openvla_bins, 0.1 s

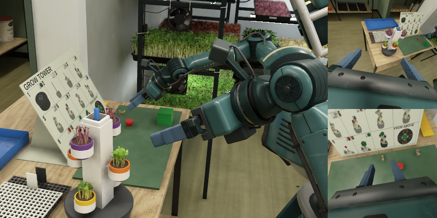R -112 -20 1500, -75 56 34, 10 -41 91, 44. L 31 27 665, -67 27 70, 63 -29 72, 110. Base. Camera 737, 4 -91 -41

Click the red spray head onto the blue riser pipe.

132 128 139 128 132 131 102 128 128 128 128 128 128 255 128 128 128
